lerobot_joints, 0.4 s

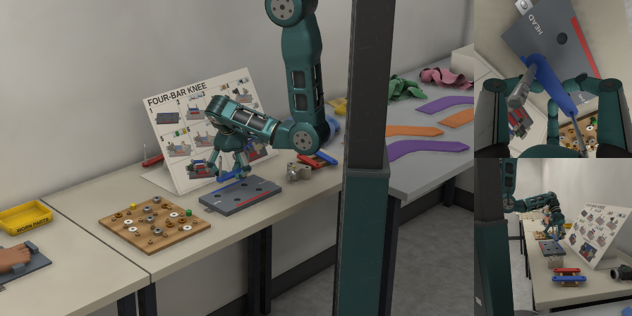R joints 21 -15 118 -40 -97 -105, 249 -137 59, -4 2 -100, 24 97 1, 30, tips 0 -24 135, 21 12 137, -19 11 135. Torso joints 811. Base. Camera 9 1843 1052, 10 -90 -42, -99 -11 -1
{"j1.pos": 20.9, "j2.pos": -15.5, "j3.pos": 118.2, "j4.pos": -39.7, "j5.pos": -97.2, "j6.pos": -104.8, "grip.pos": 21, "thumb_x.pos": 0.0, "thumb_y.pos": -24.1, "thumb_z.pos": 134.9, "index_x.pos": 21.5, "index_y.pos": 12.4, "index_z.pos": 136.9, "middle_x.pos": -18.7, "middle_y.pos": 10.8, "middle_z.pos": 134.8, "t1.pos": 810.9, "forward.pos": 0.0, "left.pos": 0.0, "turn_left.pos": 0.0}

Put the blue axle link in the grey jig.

{"j1.pos": 21.0, "j2.pos": -15.5, "j3.pos": 118.3, "j4.pos": -39.6, "j5.pos": -97.1, "j6.pos": -104.9, "grip.pos": 11, "thumb_x.pos": 0.0, "thumb_y.pos": -22.0, "thumb_z.pos": 133.9, "index_x.pos": 13.9, "index_y.pos": 7.6, "index_z.pos": 132.6, "middle_x.pos": -14.5, "middle_y.pos": 7.8, "middle_z.pos": 132.2, "t1.pos": 811.0, "forward.pos": 7.2, "left.pos": 0.0, "turn_left.pos": 0.8}
